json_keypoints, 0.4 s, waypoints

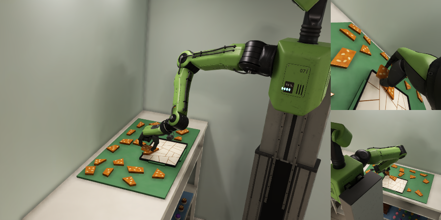R 173 -567 924, -12 -26 -96, 26 -94 22, 24, tips 13 20 125, 15 73 125, 7 43 68, -10 41 60. Base. Camera 1260 175 1618, -80 -48 -36, -54 84 7
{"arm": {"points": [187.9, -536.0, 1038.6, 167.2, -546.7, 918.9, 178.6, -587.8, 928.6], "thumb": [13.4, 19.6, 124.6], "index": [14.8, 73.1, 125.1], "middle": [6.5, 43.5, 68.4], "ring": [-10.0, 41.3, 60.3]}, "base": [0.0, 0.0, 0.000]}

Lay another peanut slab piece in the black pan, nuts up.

{"arm": {"points": [191.5, -538.0, 1026.9, 169.4, -554.6, 909.3, 176.4, -581.7, 915.3], "thumb": [14.1, 24.3, 123.7], "index": [15.1, 68.9, 124.5], "middle": [6.5, 43.5, 68.7], "ring": [-10.0, 40.8, 60.6]}}
